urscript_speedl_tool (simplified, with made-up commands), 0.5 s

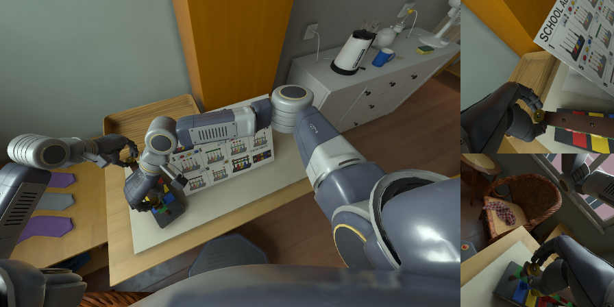R -226 499 151, 0 100 0, -78 0 -63, 24, tips 15 27 125, 24 65 126, 6 65 126, -10 40 65, -21 39 59. L -345 500 295, 0 100 -1, -27 -1 -96, 24, tips 15 -28 124, 23 -67 125, 6 -67 125, -10 -40 65, -21 -39 59. Base. Head -11 57. Camera 690, 0 84 54, 100 0 0

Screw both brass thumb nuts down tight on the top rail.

right: speedl(in_tool([0.001, -0.001, 0.002, 0.02, -0.01, 1.15]), a=5)
right: rq_move(240)
right: set_thumb([0.005, 0.035, -0.012])
right: set_index([-0.002, -0.016, -0.007])
right: set_middle([-0.002, -0.024, -0.008])
right: set_ring([0.000, 0.001, -0.008])
right: set_little([0.002, 0.000, -0.006])
left: speedl(in_tool([0.000, 0.000, 0.003, 0.01, -0.01, 1.14]), a=5)
left: rq_move(240)
left: set_thumb([0.002, -0.027, -0.009])
left: set_index([-0.001, 0.012, -0.004])
left: set_middle([0.000, 0.012, -0.005])
left: set_ring([0.000, 0.001, -0.004])
left: set_little([0.001, -0.001, -0.005])
set_base([0.000, 0.000, 0.000])
set_head([0.00, 0.00])
